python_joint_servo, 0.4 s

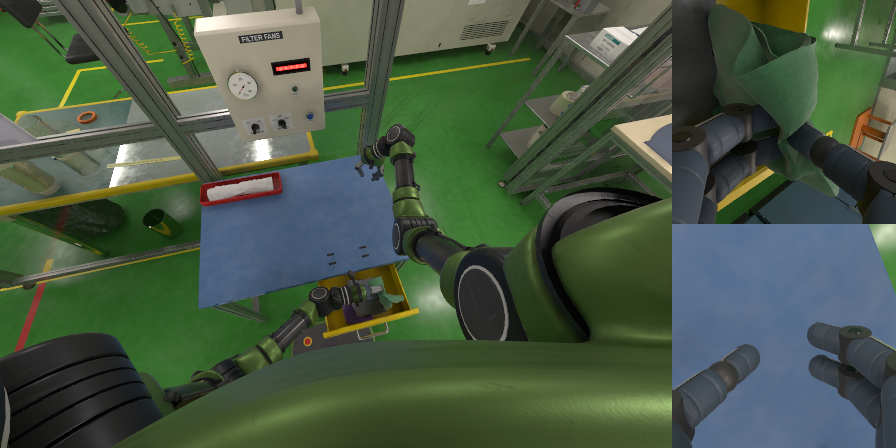R joints 14 30 69 41 -86 101, 678 -294 952, 9 0 -100, -42 -91 -4, 30, tips 0 -24 146, 12 23 147, -12 23 146. L joints -55 -11 77 119 -40 53, 232 -211 820, 0 -75 -66, 0 -66 75, 0, tips 0 10 143, 12 -8 145, -12 -5 145. Torso joints 723. Base. Camera 96 -16 1709, 45 -11 -88, -23 -97 0
right.servo_j([0.247, 0.519, 1.205, 0.710, -1.500, 1.758])
right.gripper.move(0.030)
right.move_thumb(0.000, -0.024, 0.146)
right.move_index(0.012, 0.023, 0.147)
right.move_middle(-0.012, 0.023, 0.146)
left.servo_j([-0.966, -0.188, 1.340, 2.073, -0.704, 0.924])
left.gripper.move(0.000)
left.move_thumb(0.000, 0.010, 0.143)
left.move_index(0.012, -0.008, 0.145)
left.move_middle(-0.012, -0.005, 0.145)
torso.move(0.723)
base.move(0.000, 0.000, 0.000)

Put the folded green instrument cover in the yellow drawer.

left.servo_j([-0.902, -0.225, 1.334, 2.020, -0.758, 0.939])
left.move_thumb(0.000, -0.010, 0.132)
left.move_index(0.012, 0.008, 0.137)
left.move_middle(-0.012, 0.011, 0.136)
